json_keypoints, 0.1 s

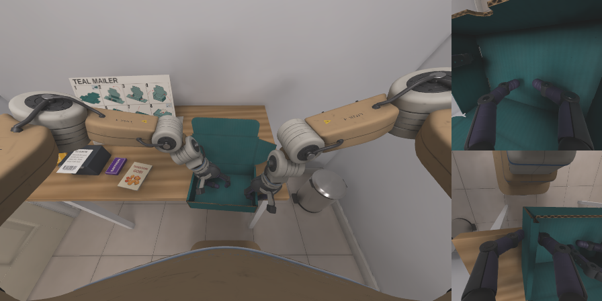R 295 -106 897, 1 16 -99, 7 98 16, 3, tips 0 -10 144, 0 9 144. L 350 18 883, -3 -41 -91, 7 91 -41, 21, tips 0 18 144, 0 -20 147. Base. Head 0 52. Camera 92 -1 1435, 62 0 -79, 0 -100 0
{"right": {"points": [293.6, -126.0, 1015.5, 294.6, -117.6, 895.2, 296.2, -95.1, 899.0], "thumb": [0.0, -10.1, 143.8], "index": [0.0, 9.5, 144.3]}, "left": {"points": [353.3, 66.9, 992.8, 351.3, 36.2, 875.0, 348.4, -1.1, 891.9], "thumb": [0.0, 17.7, 144.2], "index": [0.0, -20.0, 146.8]}, "base": [0.0, 0.0, 0.000], "head": [0.000, 0.902]}

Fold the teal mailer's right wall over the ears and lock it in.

{"right": {"points": [293.7, -125.8, 1021.2, 294.8, -115.8, 901.2, 296.2, -96.1, 904.5], "thumb": [0.0, 17.9, 126.8], "index": [0.0, -25.5, 120.3]}, "left": {"points": [352.8, 70.5, 981.6, 351.6, 54.3, 857.5, 346.6, -10.6, 886.4], "thumb": [0.0, 47.6, 149.7], "index": [0.0, -19.8, 146.9]}, "base": [0.1, -0.1, 0.000]}
